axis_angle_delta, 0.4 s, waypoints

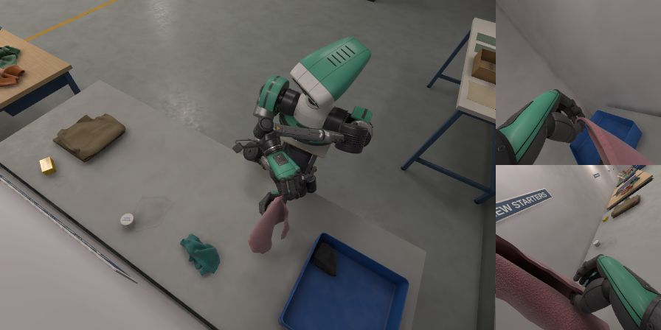R 579 46 250, 98 8 -17, 8 -100 -1, 22, tips 16 30 123, 21 66 125, 4 67 125, -13 64 122, -27 66 110. L 600 81 470, 31 43 -85, -48 -70 -53, 0, tips 15 -42 123, 21 -58 126, 4 -55 124, -12 -52 122, -27 -54 109. Base. Camera 987 130 1161, -52 -24 -82, -49 87 5

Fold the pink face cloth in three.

right position: -0.3 0.1 -1.0; rotation: -0.06 0.89 0.45 0.1; gripper: 1.4; thumb: -0.1 0.2 0.1; index: 0.0 -0.5 0.1; middle: 0.0 -0.5 0.1; ring: 0.0 -0.5 0.0; little: 0.0 -0.5 0.0
left position: 0.0 0.0 0.0; thumb: 0.2 -1.2 -0.5; index: -0.1 0.8 -0.3; middle: 0.0 0.0 -0.1; ring: 0.0 -0.1 0.0; little: 0.0 -0.1 0.0
base: 0.0 0.0 0.0
